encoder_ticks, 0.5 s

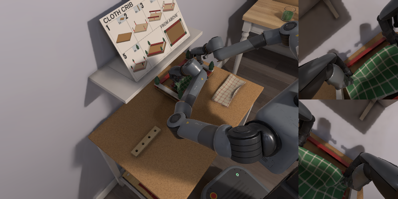R joints 77 58 -98 88 51 -30 65, 714 -182 83, 7 6 -100, 98 18 8, 0, tips 17 32 124, 24 48 124, 6 48 125, -14 43 56. L joints 56 23 -63 81 19 -77 80, 674 -5 83, 8 -1 -100, -98 -19 -8, 0, tips 16 -34 124, 24 -51 125, 6 -50 126, -14 -43 56. Torso joints 646. Base. Camera -42 614 1058, 55 -32 -77, -59 -80 -9
2918,2711,938,3049,2630,1704,2792,0,17,32,124,24,48,124,6,48,125,-14,43,56,2684,2308,1330,2974,2267,1170,2960,0,16,-34,124,24,-51,125,6,-50,126,-14,-43,56,646,0,0,2048

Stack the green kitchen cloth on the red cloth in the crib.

2907,2652,933,2965,2656,1733,2760,0,18,46,119,22,41,121,6,41,121,-13,43,56,2693,2291,1310,2904,2271,1220,2965,0,18,-50,119,23,-43,122,6,-41,121,-13,-42,57,647,0,0,2048
